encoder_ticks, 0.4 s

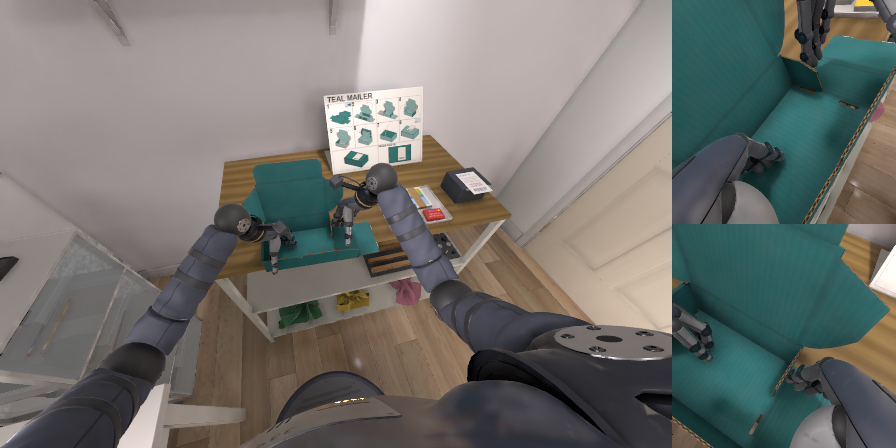R joints 29 16 -16 100 37 -101 30, 518 -133 896, -37 32 -87, 93 9 -36, 96, tips 15 -12 123, 20 107 124, 4 106 125, -13 107 121, -28 104 102. L joints 34 17 -39 96 41 -85 17, 506 43 853, -30 -6 -95, -83 51 23, 96, tips 17 14 122, 21 -104 125, 4 -105 125, -13 -105 122, -28 -105 102. Torso joints 716. Base. Head -14 50. Camera 119 -18 1424, 63 -16 -76, -24 -97 0
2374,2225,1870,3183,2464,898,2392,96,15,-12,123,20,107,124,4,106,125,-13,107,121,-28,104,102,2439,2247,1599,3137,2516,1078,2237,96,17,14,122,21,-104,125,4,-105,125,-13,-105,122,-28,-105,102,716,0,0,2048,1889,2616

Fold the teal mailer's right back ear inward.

2404,2196,1768,3161,2390,964,2568,96,16,-12,123,22,105,124,3,107,125,-13,107,121,-28,104,102,2441,2240,1596,3099,2529,1079,2222,96,13,5,125,21,-106,125,3,-113,125,-14,-111,120,-28,-105,102,715,0,0,2048,1889,2616
